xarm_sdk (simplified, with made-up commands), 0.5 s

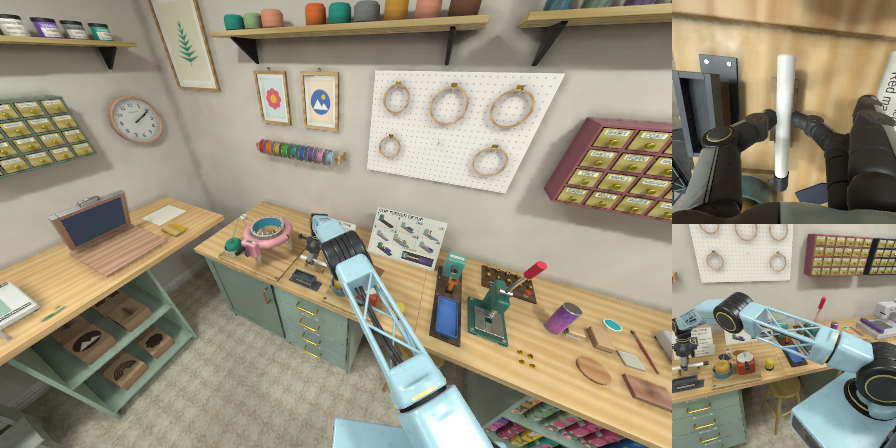R 903 443 66, 5 17 -98, 96 -28 0, 14, tips 0 -20 175, 30 103 173, 0 18 177, -30 102 173. Base. Camera 27 214 967, 80 9 -59, 12 -99 0
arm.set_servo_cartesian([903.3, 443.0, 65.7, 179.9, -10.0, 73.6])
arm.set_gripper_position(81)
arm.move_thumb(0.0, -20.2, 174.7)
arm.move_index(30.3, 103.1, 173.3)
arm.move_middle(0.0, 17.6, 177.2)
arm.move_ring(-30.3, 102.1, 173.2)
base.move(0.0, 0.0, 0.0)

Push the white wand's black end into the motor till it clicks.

arm.set_servo_cartesian([888.6, 334.9, 136.7, 180.1, -8.9, 85.7])
arm.set_gripper_position(1)
arm.move_thumb(0.0, 5.5, 162.5)
arm.move_index(30.3, 108.0, 169.9)
arm.move_middle(0.0, -21.8, 154.7)
arm.move_ring(-30.3, 96.8, 175.8)
